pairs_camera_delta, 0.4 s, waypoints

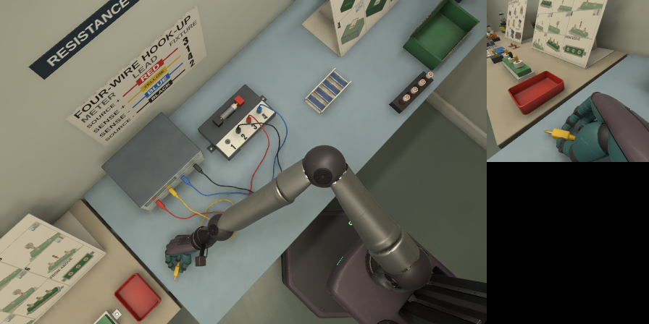R -208 332 1100, -16 80 57, -97 -23 5, 2, tips 16 34 124, 16 58 126, 7 44 69, -10 41 61, -21 40 55. Base. Camera 1160, 0 -22 -98

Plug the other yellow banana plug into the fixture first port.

position x=+2 y=-3 z=-7 rotation rx=+0.2 ry=+0.0 rz=+0.0 grip=-2 thumb thumb_x=+0 thumb_y=+8 thumb_z=-2 index index_x=+1 index_y=-8 index_z=-3 middle middle_x=+0 middle_y=+0 middle_z=-4 ring ring_x=+0 ring_y=+1 ring_z=-3 little little_x=+0 little_y=+1 little_z=-3 | base forward=+0 left=+0 turn_left=+0.0
